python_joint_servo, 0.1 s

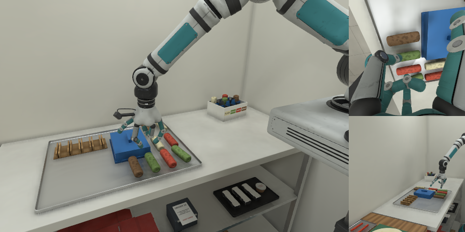R joints -53 48 86 -6 43 120, 447 491 981, 9 1 -100, 46 -89 3, 103, tips 0 -30 147, 111 -36 130, 69 95 129, -18 25 146, 20 6 93. Torso joints 809. Base. Camera -224 679 1375, 84 -38 -39, -41 -91 0
arm.servo_j([-0.930, 0.833, 1.502, -0.099, 0.745, 2.097])
arm.gripper.move(0.103)
arm.move_thumb(0.000, -0.030, 0.147)
arm.move_index(0.111, -0.036, 0.130)
arm.move_middle(0.069, 0.095, 0.129)
arm.move_ring(-0.018, 0.025, 0.146)
arm.move_little(0.020, 0.006, 0.093)
torso.move(0.809)
base.move(0.000, 0.000, 0.000)

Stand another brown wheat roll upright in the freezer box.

arm.servo_j([-0.994, 0.907, 1.426, -0.127, 0.753, 2.319])
arm.move_index(0.111, -0.037, 0.129)
arm.move_ring(-0.018, 0.025, 0.147)
